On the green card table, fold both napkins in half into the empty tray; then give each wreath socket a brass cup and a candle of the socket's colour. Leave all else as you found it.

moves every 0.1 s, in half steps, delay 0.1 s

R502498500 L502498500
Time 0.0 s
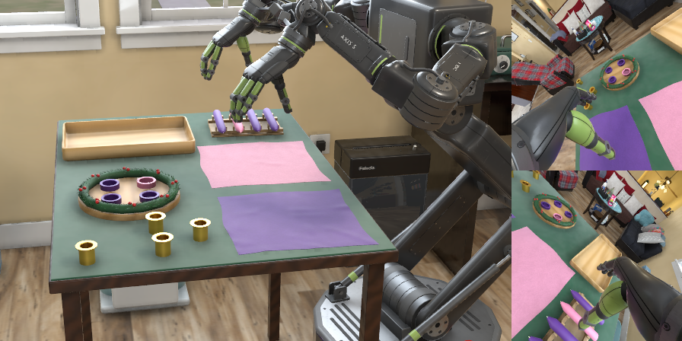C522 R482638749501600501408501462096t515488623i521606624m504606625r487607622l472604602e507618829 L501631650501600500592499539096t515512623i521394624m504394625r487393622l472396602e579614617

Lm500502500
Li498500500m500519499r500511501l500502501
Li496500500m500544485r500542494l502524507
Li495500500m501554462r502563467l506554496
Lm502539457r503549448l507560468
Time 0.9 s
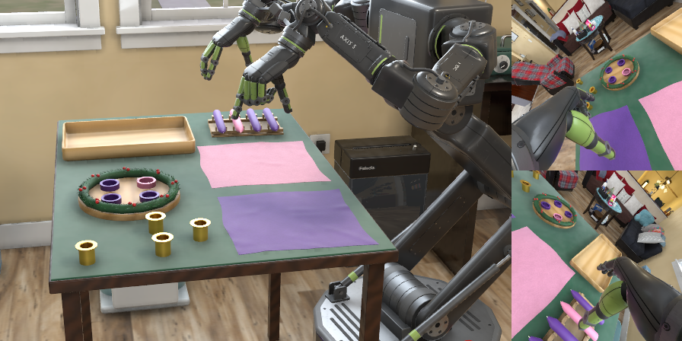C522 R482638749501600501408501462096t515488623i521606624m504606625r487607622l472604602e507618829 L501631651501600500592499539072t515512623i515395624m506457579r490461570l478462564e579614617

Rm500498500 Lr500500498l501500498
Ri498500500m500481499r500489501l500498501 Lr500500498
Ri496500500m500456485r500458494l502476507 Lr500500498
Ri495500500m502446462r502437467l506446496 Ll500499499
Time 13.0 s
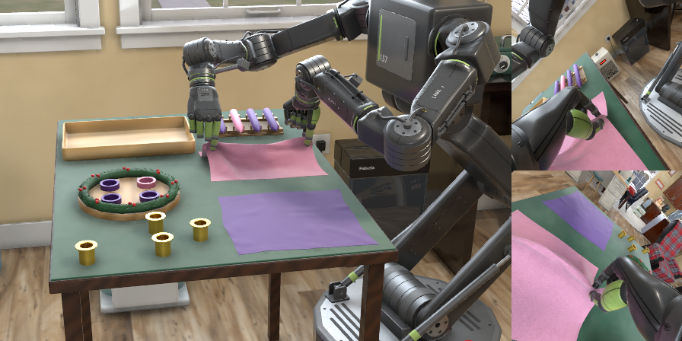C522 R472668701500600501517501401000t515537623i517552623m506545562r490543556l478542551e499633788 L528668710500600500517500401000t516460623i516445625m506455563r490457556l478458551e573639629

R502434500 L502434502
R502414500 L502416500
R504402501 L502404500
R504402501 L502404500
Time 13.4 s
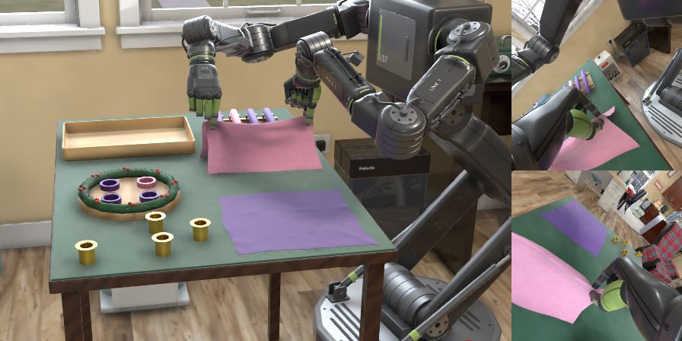C522 R472653701500600501516501401000t515537623i517552623m506545562r490543556l478542551e497628787 L528653711500600500517500401000t516460623i516445625m506455563r490457556l478458551e569633629

R504414501e491452488 L502414500
R502434500e492456490 L502436500
R502456500e497476493 L500458500
R502478500e499492494 L502478500
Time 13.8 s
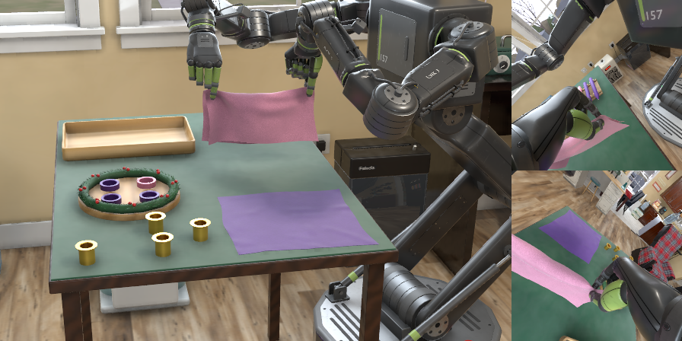C522 R472636701500600501517501401000t515537623i517552623m506545562r490543556l478542551e495617785 L529636711500600500517500401000t516460623i516445625m506455563r490457556l478458551e564623630

Re500498498
hold
hold
R502498500
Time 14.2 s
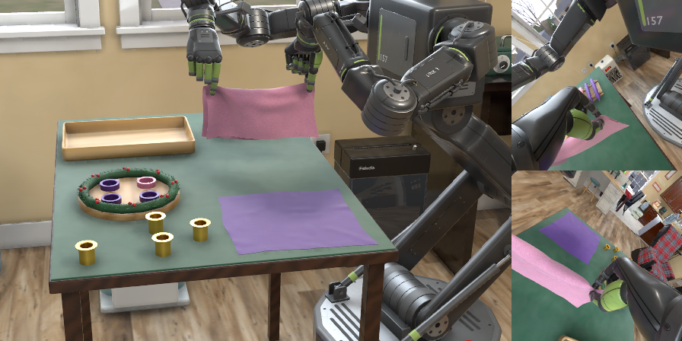C522 R472635701500600501517501401000t515537623i517552623m506545562r490543556l478542551e495616785 L529635711500600500517500401000t516460623i516445625m506455563r490457556l478458551e563621630

hold
hold
B502500499
B509498495
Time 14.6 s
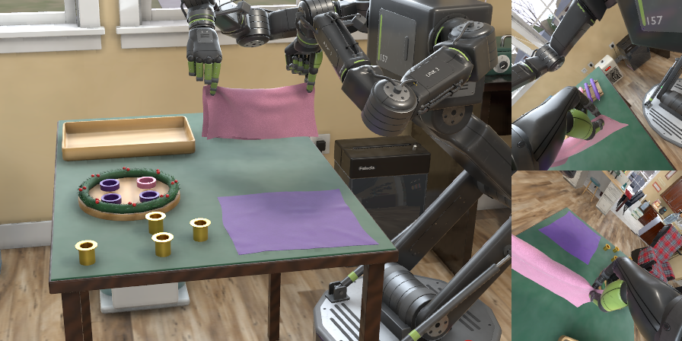C522 R472635701500600501516501401000t515537623i517552623m506545562r490543556l478542551e495616784 L529635711500600500517500401000t516460623i516445624m506455563r490457556l478458551e563621630

B520496490
B531494485
B540493480
R494502501 B546491477
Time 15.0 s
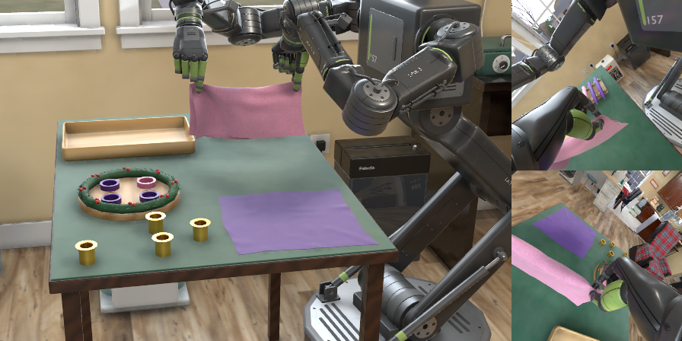C522 R464634703499600501514501401000t515537623i517552623m506545562r490543556l478542551e489616786 L521634711499600500514500401000t516460623i516445624m506455563r490457556l478458551e552621630

Ri501494498 B551490475
B553490473
B553490473
B550490475
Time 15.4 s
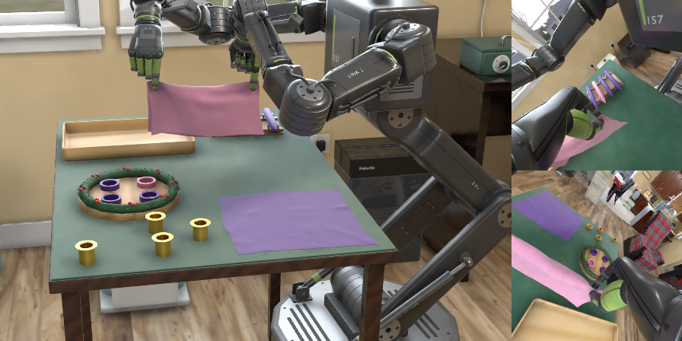C522 R436635711500600501505501400000t515538623i517552623m506545562r490543556l478542551e471616790 L493635714500600500505500400000t516460623i516445624m506455563r490457556l478458551e522621630

B545491477
B538492481
L506496500 B529494485
B519497490
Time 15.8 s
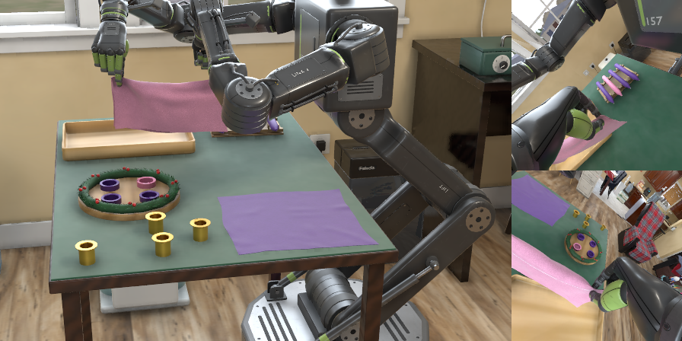C522 R415635718500600501499501400000t515538623i517553623m506545562r490543556l478542551e454616796 L472635718500600500499500400000t516460623i516445624m506455563r490457556l478458551e494621632

B509499496
hold
hold
hold
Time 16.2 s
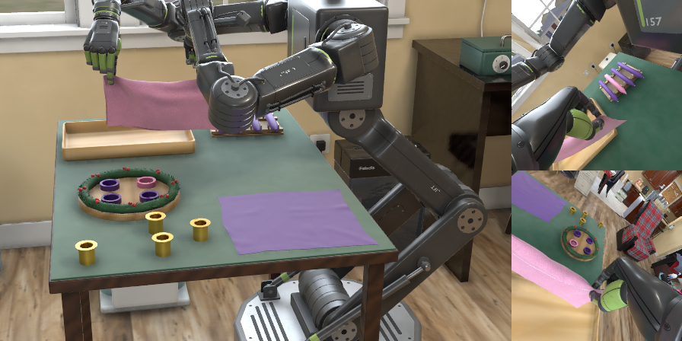C522 R412634720500600501498501400000t515538623i517553623m506545562r490543556l478542551e450616798 L469635718499600500498500400000t516460623i516445624m506455563r490457556l478458551e487621633

hold
hold
hold
hold
